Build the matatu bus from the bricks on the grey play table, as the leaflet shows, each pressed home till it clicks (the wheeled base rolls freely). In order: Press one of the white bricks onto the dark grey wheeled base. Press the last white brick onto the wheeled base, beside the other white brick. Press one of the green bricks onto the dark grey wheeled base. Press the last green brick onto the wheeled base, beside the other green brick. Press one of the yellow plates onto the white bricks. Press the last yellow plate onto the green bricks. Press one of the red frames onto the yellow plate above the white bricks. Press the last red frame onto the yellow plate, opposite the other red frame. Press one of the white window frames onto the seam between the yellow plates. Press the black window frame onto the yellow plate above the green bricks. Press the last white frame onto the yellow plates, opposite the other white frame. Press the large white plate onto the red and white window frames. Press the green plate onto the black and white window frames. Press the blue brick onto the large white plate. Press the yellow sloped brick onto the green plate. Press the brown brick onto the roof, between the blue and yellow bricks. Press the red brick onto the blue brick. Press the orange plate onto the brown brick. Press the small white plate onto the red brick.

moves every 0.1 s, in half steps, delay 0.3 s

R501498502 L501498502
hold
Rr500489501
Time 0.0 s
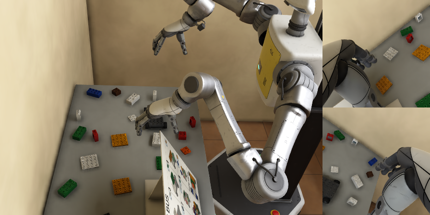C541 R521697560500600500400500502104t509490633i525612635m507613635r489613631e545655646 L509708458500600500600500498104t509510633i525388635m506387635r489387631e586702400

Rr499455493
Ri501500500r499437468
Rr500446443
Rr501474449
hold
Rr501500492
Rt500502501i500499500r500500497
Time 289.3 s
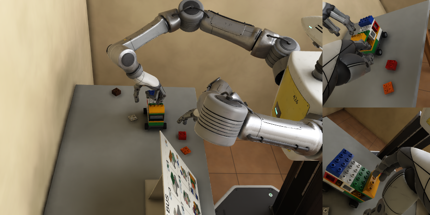C541 R499728519492600499599508507067t512509634i526592636m507592636r489543571e539658567 L551735483500600500569500428008t529402605i530360619m506396636r483379628e543637396

Lt500501500r500499493
L502498501m500500497
L498494512499498502500t500501500
L492488527500496506500
L485476550500494513500t500501500m501500497
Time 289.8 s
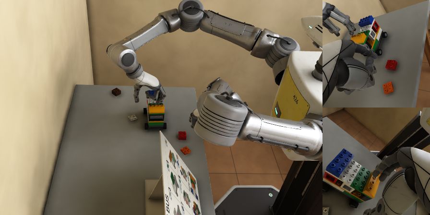C541 R499728519492600499599508507067t512509634i526592636m507592636r489543571e539658567 L551735483500600500569500428000t527414603i531381631m505457575r490460564e543637396

L479468569499490516500
L474466582499488516500
L473466588500488519500
L471476587502488521500m500500497
L470486589502488521500
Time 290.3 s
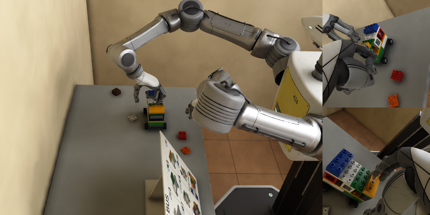C541 R499728519492600499599508507067t512509634i526592636m507592636r489543571e539658567 L547730493492600499573505432000t527415602i531381631m506457573r489459563e543635408

L470492591502488520500
L471500587502488520500
L474512576505490518500m500500498
L480524559503492516500
L487542534m500500498
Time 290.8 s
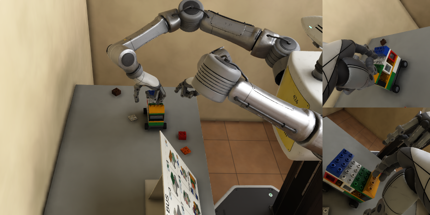C541 R499728519492600499599508507067t512509634i526592636m507592636r489543571e539658567 L538725518476597497578518440000t527415602i531381631m506456572r489459563e545634434

L494558513
L499566502503500503500
L501568498
L503566497
L503562497
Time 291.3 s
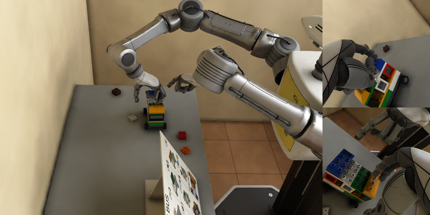C541 R499728519492600499599508507067t512509634i526592636m507592636r489543571e539658567 L533734531467594496580526446000t527415602i531381631m505456571r489459563e547643451

L503546499500498500500
L503528499500496500500e494540505
L503512497502496501500
hold
hold
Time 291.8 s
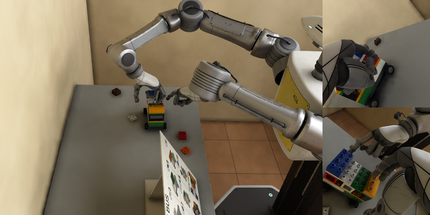C541 R499728519492600499599508507067t512509634i526592636m507592636r489543571e539658567 L533751531466594497580527446000t527415602i531381631m505456570r489459563e546655456

hold
R503506497508500500500 L494514498e491528489
R502512494514500502500e489500474 L487530496e484554483
R500508494510500501500e492498479 L483536495e486554483
R501500496 L487532496500500500500e490550486
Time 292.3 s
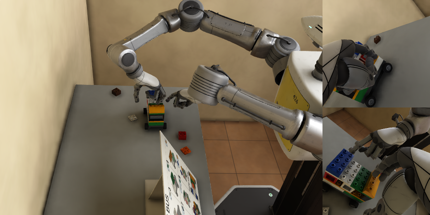C541 R499728519492600499599508507067t512509634i526592636m507592636r489543571e539658567 L533753531466594497581528448000t527415602i531381631m505456570r489459563e545658456

L492524498e493538489
L496514499e497522497
L499510497e495520496
R503500499 L501510496e494524492
R503512497 Le497520495
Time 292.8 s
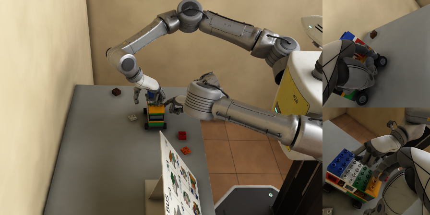C541 R498730519492600505599508508067t512509634i526592636m507592636r489543571e537657564 L529762531466594497581527448000t527415602i531381631m505456570r489459563e542670452

R503524499
R501528498 L500502500i499503501
R500528500
R500530500 Li499504501
R497524501i499501500 Li500504502
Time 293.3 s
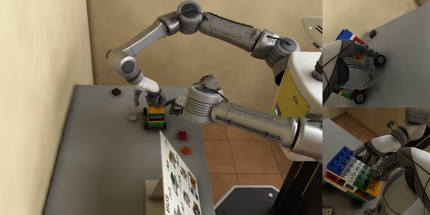C541 R499733519492600505599507508067t512509634i526592636m507592634r489543571e537659564 L529763531465594497581528448000t527415602i532379630m505456570r489459563e541674451

R497496501i499502500m499503502 Li501504502
R497468501
R500464500i500501500
R505478497 Li500505502
Rm500499499
